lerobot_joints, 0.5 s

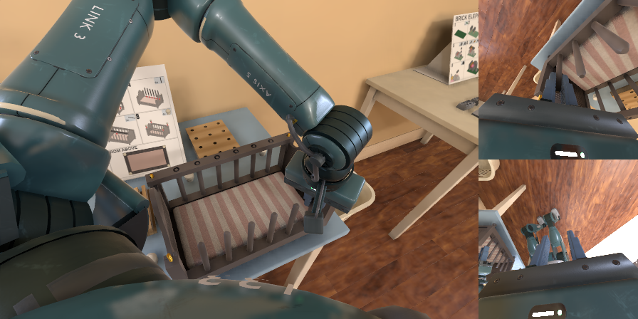R joints 116 60 -99 93 -64 112 -128, 409 -327 300, -24 6 -97, -25 -97 0, 35. L joints 119 24 -122 124 -95 61 99, 385 75 141, 26 0 -96, -1 100 0, 11. Torso joints 321. Base. Head 36 45. Camera 95 48 512, 57 42 -71, 59 -81 0
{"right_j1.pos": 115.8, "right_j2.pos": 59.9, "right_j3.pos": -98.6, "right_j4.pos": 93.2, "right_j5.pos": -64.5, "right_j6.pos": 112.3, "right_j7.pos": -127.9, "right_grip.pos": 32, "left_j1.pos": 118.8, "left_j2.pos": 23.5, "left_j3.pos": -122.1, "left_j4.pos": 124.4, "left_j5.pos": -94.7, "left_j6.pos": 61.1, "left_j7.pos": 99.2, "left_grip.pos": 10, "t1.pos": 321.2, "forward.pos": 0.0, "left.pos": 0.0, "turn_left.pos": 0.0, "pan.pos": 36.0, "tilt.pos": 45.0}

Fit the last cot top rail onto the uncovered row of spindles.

{"right_j1.pos": 115.8, "right_j2.pos": 59.9, "right_j3.pos": -98.6, "right_j4.pos": 93.2, "right_j5.pos": -64.5, "right_j6.pos": 112.3, "right_j7.pos": -127.9, "right_grip.pos": 32, "left_j1.pos": 118.8, "left_j2.pos": 23.5, "left_j3.pos": -122.0, "left_j4.pos": 124.4, "left_j5.pos": -94.7, "left_j6.pos": 61.2, "left_j7.pos": 99.2, "left_grip.pos": 24, "t1.pos": 321.2, "forward.pos": 0.1, "left.pos": 0.0, "turn_left.pos": 0.0, "pan.pos": 35.9, "tilt.pos": 45.0}
